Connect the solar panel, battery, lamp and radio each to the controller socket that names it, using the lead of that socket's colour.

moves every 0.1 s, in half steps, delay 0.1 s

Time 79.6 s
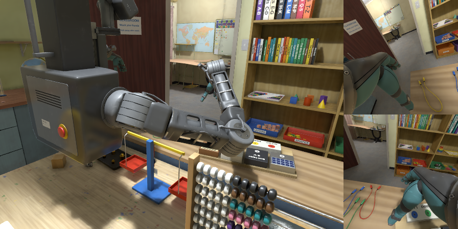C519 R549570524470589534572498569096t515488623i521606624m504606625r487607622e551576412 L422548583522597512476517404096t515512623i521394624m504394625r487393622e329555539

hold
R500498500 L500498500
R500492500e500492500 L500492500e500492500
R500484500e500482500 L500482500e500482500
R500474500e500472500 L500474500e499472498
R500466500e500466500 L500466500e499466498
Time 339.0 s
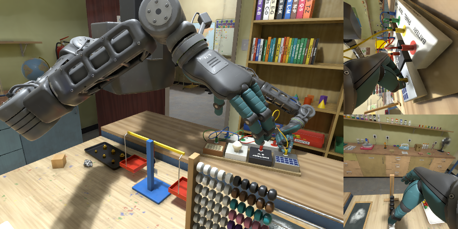C519 R531533343539589522553498415096t515488623i521606624m504606625r487607622e422539364 L633618473489566426599501486000t514463624i516441626m507456564r490459557e591545535

hold
hold
hold
hold
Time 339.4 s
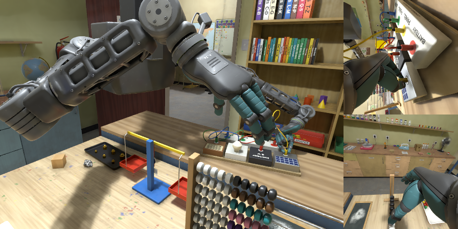C519 R531533343539589522553498415096t515488623i521606624m504606625r487607622e422539364 L633618472489566426599501486000t514463624i516441626m507455563r490458556e591545535

hold
hold
L500508500
L500506500
L500502500
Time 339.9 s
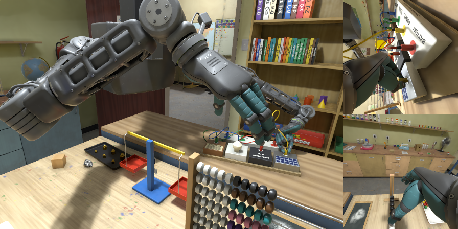C519 R531533343539589522553498415096t515488623i521606624m504606625r487607622e422539364 L633618472489566426599501486000t514463624i516441626m507455563r490458556e591545535

L500500500
L500496500
L500496500
hold
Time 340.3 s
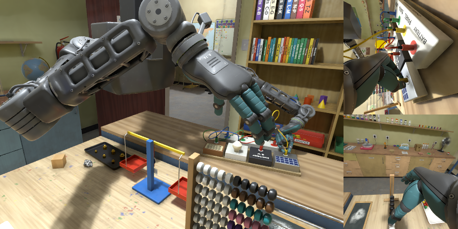C519 R531533343539589522553498415096t515488623i521606624m504606625r487607622e422539364 L633618472489567426599500486000t515464624i516442626m507455563r490458556e591545536

hold
hold
L502496499
hold
L503496501
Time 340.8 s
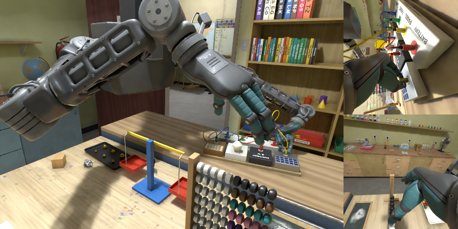C519 R531533343539589522553498415096t515488623i521606624m504606625r487607622e422539364 L633618472489567427599500486000t516464624i516442626m507455563r490458556e591545536

L503496501
hold
hold
Lt502478491i505525489m500500501r500500501
Lt500492496i502509495m500502503r500501504
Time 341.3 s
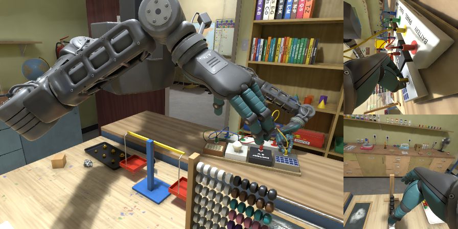C519 R531533343539589522553498415096t515488623i521606624m504606625r487607622e422539364 L633618472489567427599500486000t516464624i516442626m507455563r490458556e591545536

Lt499509500i500492499m499500506r500503507
L503496501t499515500i499485500m499501506r500503507
Lt499516500i499484500r500501506
Lt499510500i499490500m500500502
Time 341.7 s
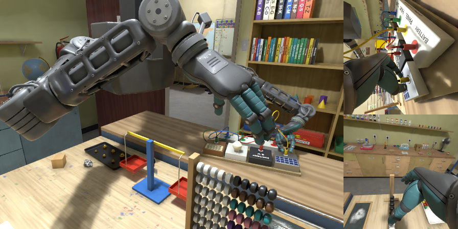C519 R531533343539589522553498415096t515488623i521606624m504606625r487607622e422539364 L633617472489567426599500486015t515474624i515432625m506456569r490461563e591545536

Lt500503500i500497500m500500502r500499502
Li500501500m500500504
L501498502t500499500m500500504
L501496506
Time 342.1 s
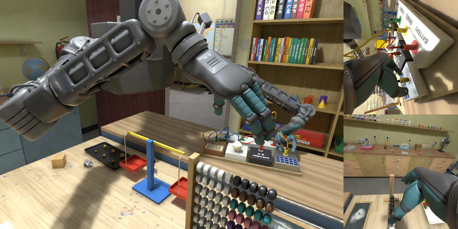C519 R531533343539589522553498415096t515488623i521606624m504606625r487607622e422539364 L633617472489567426599500486024t515480624i515426625m506457573r490460566e591545536

L504488513
L508482521
L512474528e504480518
L513470531
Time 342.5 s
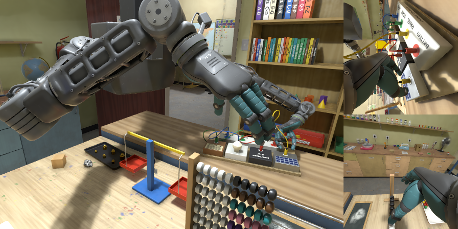C519 R531533343539589522553498415096t515488623i521606624m504606625r487607622e422539364 L634615475489567426599500486023t515480624i515427625m506457574r490460566e592543538

L517466538
L519464546
L522462554
L526460561
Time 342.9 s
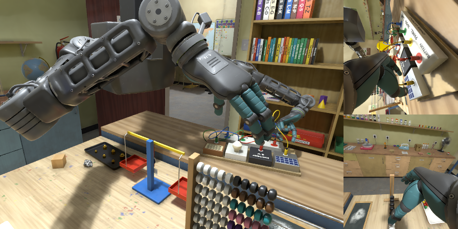C519 R531533343539589522553498415096t515488623i521606624m504606625r487607622e422539364 L638608484489567426599500486023t515480624i515427625m506457574r490460566e592539542

L527458563
L523456564500498500500
L512452563500494500500
L496446567500490500500
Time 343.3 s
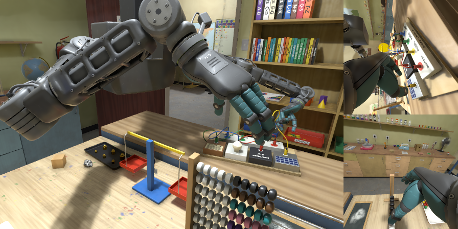C519 R531533343539589522553498415096t515488623i521606624m504606625r487607622e422539364 L643599496490567426599500487023t515480624i515427625m506457574r490460566e592535547

L483444569500488500500
L475444566500486500500
L476454555498486501500
L481464538498490501500
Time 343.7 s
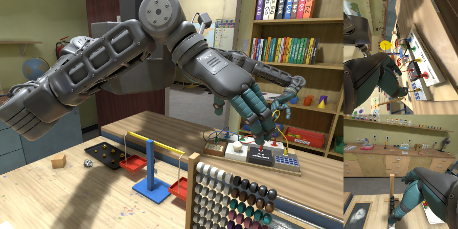C519 R531533343539589523553498415096t515488623i521606624m504606625r487607622e422539364 L639588509497567426600500496023t515480624i515427625m506457574r490460566e588526564

L490480521498494501500
L496492509
hold
L500500500
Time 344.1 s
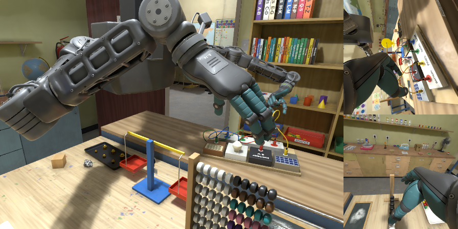C519 R531533343539589522553498415096t515488623i521606624m504606625r487607622e422539364 L638585513500566425600500500023t515480624i515427625m506457574r490460566e584521571

hold
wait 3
L500502500
hold
hold
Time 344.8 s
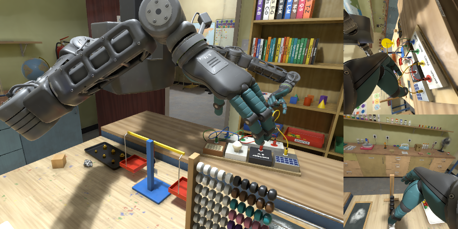C519 R531533343539589522553498415096t515488623i521606624m504606625r487607622e422539364 L638585513500566425600500500023t515480624i515427625m506457574r490460566e584521571

hold
hold
hold
hold
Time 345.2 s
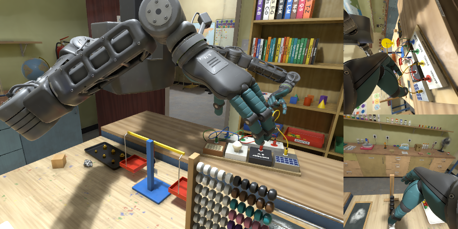C519 R531533343539589522553498415096t515488623i521606624m504606625r487607622e422539364 L638585513500566425600500500023t515480624i515427625m506457574r490460566e584521571

hold
hold
hold
hold
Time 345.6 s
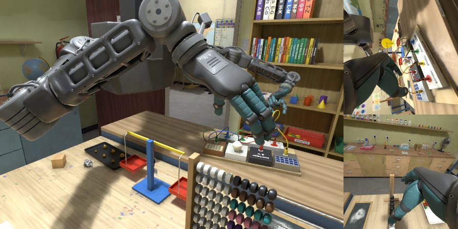C519 R531533343539589522553498415096t515488623i521606624m504606625r487607622e422539364 L638585513500566425600500500023t515480624i515427625m506457574r490460566e584521571

done
